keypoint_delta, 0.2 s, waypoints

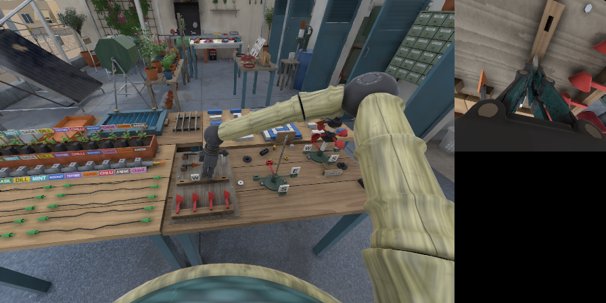R -99 614 530, -21 98 -2, 12 0 -99, 5. Base. Camera 677, 0 66 75, 100 0 0

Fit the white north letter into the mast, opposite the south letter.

R499493500501500495500500505 B500500500
